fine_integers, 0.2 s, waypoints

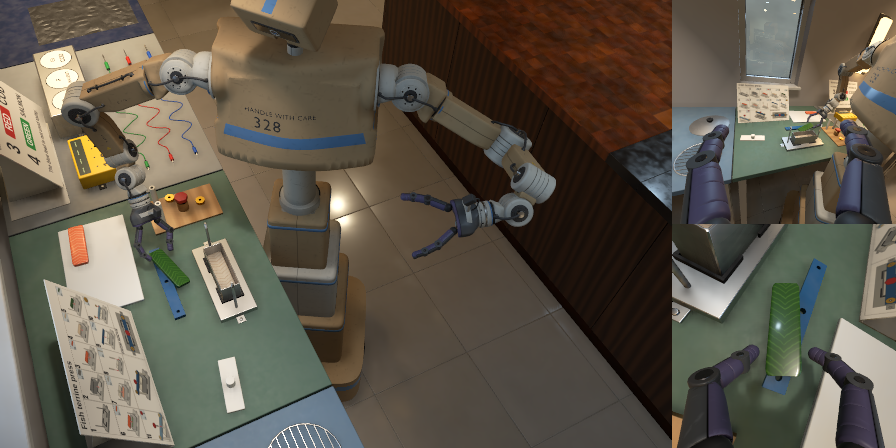R 194 -401 44, 54 34 -77, 74 -62 24, 57, tips 0 -37 146, 0 37 147. L 348 301 449, 17 -98 -14, -96 -20 19, 126, tips 0 75 146, 0 -74 147. Base. Camera 1225 161 1528, -62 -2 -78, -7 100 3
19361,-40101,4410,-25774,-13384,-10393,5711,0,-3718,14604,0,3653,14665,34787,30141,44863,15268,-10433,11289,12610,0,7457,14601,0,-7409,14653,0,0,0

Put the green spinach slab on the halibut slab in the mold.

19864,-40115,3033,-25904,-13527,-10285,5748,0,-3738,14605,0,3728,14667,34801,30176,44866,15263,-10438,11298,12610,0,7458,14600,0,-7410,14652,3,-12,-1
